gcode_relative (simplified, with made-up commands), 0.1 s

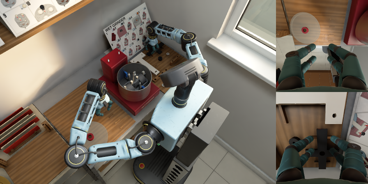R 545 -481 60, 0 0 -100, 100 -9 0, 41, tips 19 -28 132, 19 29 131, -19 29 131, -19 -29 131. L 376 188 279, 0 0 -100, -9 -100 0, 31, tips 19 24 131, 19 -23 131, -19 -23 131, -19 23 131. Base. Camera -90 482 1311, 32 -41 -85, -78 -63 1

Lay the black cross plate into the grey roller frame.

T1 G91 G1 X0.0 Y0.4 Z-8.0 A0.0 B0.0 C0.0 S40.4
T1 M100 (thumb) 0.0 1.1 0.0
T1 M100 (middle) 0.0 -1.1 0.0
T1 M100 (ring) 0.0 1.8 0.0
T2 G91 G1 X0.0 Y0.0 Z0.0 A0.0 B0.0 C0.0 S30.7
